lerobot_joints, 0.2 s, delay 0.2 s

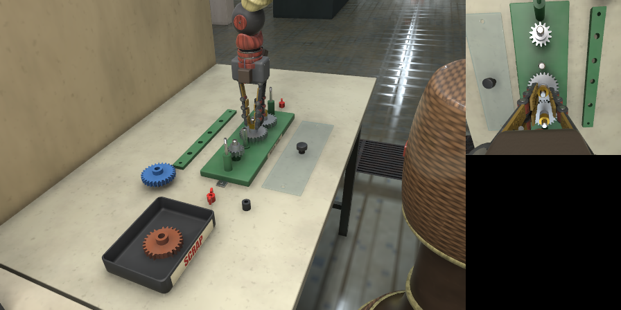R joints -4 32 34 86 0 27 -97, 608 43 78, 1 0 -100, 98 18 1, 23. Torso joints 351. Base. Camera 83 808 571, 52 -65 -55, -81 -58 -8
{"j1.pos": -4.1, "j2.pos": 32.1, "j3.pos": 34.2, "j4.pos": 85.6, "j5.pos": 0.4, "j6.pos": 27.3, "j7.pos": -96.8, "grip.pos": 18, "t1.pos": 351.0, "forward.pos": 0.0, "left.pos": 0.0, "turn_left.pos": 0.0}

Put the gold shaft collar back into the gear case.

{"j1.pos": -4.1, "j2.pos": 32.4, "j3.pos": 34.2, "j4.pos": 85.3, "j5.pos": 0.4, "j6.pos": 27.5, "j7.pos": -96.8, "grip.pos": 48, "t1.pos": 350.9, "forward.pos": 0.2, "left.pos": 0.0, "turn_left.pos": 0.0}
